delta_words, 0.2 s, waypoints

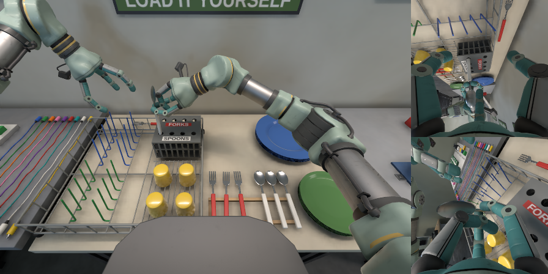R -161 329 452, -88 47 0, 47 88 0, 13, tips 0 24 108, 9 4 144, -9 3 144. L -286 309 489, 43 90 8, -41 11 90, 109, tips 0 63 147, 54 -31 147, -54 -31 147. Base. Head 0 46. Camera 1317, 0 72 69, 100 0 0

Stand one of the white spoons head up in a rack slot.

R down 5 away 1 close 13t500500500i494499498m506499498 L right 0 open 1t500500500i500500500m500500500 B500501500
